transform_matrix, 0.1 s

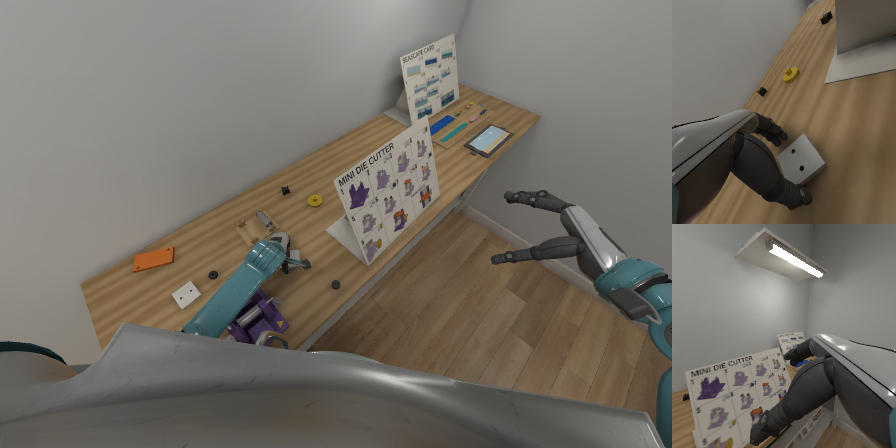R 368 -245 1210, 41 65 -64, 91 -22 35, 96, tips 15 -12 123, 21 106 124, 4 106 125. L 412 216 883, 0 0 -100, -96 -29 0, 77, tips 15 -1 124, 23 -93 125, 7 -93 125. Base. Camera 92 11 1552, 57 9 -82, 15 -99 0
right matrix: -0.087 0.910 0.407 0.368 0.730 -0.220 0.647 -0.245 0.678 0.353 -0.645 1.210; gripper: 0.096; thumb: 0.015 -0.012 0.123; index: 0.021 0.106 0.124; middle: 0.004 0.106 0.125
left matrix: 0.293 -0.956 0.000 0.412 -0.956 -0.293 0.004 0.216 -0.003 -0.001 -1.000 0.883; gripper: 0.077; thumb: 0.015 -0.001 0.124; index: 0.023 -0.093 0.125; middle: 0.007 -0.093 0.125
base: 0.000 0.000 0.000

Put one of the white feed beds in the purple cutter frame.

right matrix: -0.087 0.909 0.407 0.368 0.730 -0.220 0.647 -0.245 0.678 0.353 -0.644 1.210
left matrix: 0.293 -0.956 0.001 0.412 -0.956 -0.293 0.001 0.215 -0.001 -0.002 -1.000 0.875; thumb: 0.015 0.000 0.124; middle: 0.007 -0.092 0.125
